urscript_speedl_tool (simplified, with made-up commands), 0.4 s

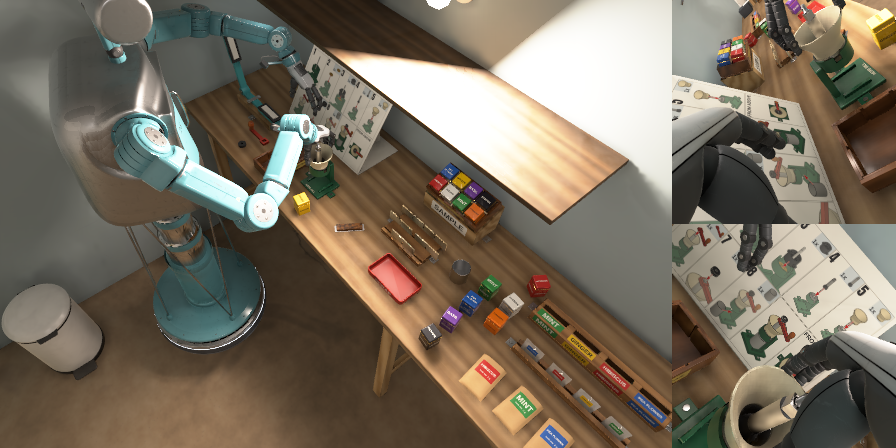R -65 1113 1097, 0 100 0, 63 0 78, 84, tips 15 -3 124, 24 97 126, 6 95 125. L -120 1116 1351, 0 100 0, -77 0 64, 96, tips 15 12 123, 23 -106 124, 6 -106 125. Base. Camera 2069, -1 81 59, 100 1 0

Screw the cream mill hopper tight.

right: speedl(in_tool([-0.001, -0.001, 0.001, -0.01, -0.01, 0.07]), a=5)
right: rq_move(28)
right: set_thumb([-0.011, -0.059, -0.003])
right: set_index([0.006, 0.031, -0.003])
right: set_middle([0.000, 0.026, 0.002])
left: speedl(in_tool([0.047, 0.030, 0.000, 0.00, 0.00, 0.51]), a=5)
left: rq_move(51)
left: set_thumb([0.000, -0.033, 0.003])
left: set_index([0.002, 0.042, 0.002])
left: set_middle([0.000, 0.034, 0.000])
set_base([0.000, 0.000, 0.000])
